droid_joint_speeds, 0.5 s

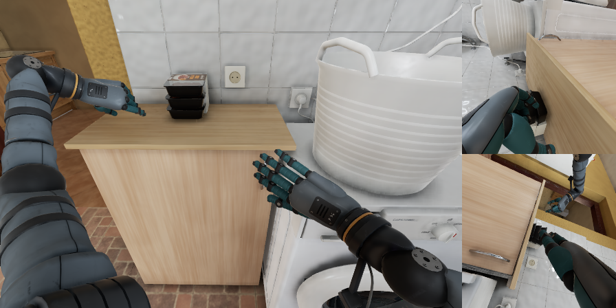R joints 87 19 -92 106 -2 -18 17, 457 196 15, 81 54 -23, -50 84 21, 29, tips 55 104 74, 27 143 97, 4 153 102, -18 145 97, -40 123 85. L joints 140 95 -78 47 87 -94 -111, 293 686 74, 52 53 -67, -71 71 1, 48, tips 15 -3 124, 15 -89 125, 6 -43 74, -10 -40 66, -22 -39 60. Torso joints 613. Camera 116 68 301, 58 60 -55, 72 -70 0

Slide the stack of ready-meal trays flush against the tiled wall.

done
